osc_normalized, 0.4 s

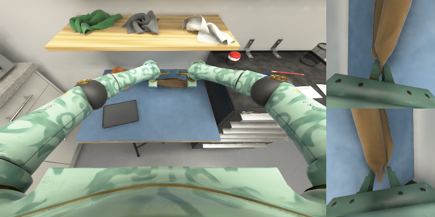R 664 -167 847, 47 0 -88, 88 1 47, 35. L 665 58 847, 48 0 -88, -88 0 -48, 8. Base. Head 0 58. Camera 128 0 1381, 53 0 -85, 0 -100 0

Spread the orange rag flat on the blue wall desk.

[-0.107, -0.011, 0.146, 0.038, -0.062, -0.058, 0.28, -0.103, 0.031, 0.150, -0.025, -0.045, 0.030, 0.26, 0.000, 0.000, 0.000, 0.000, 0.000]
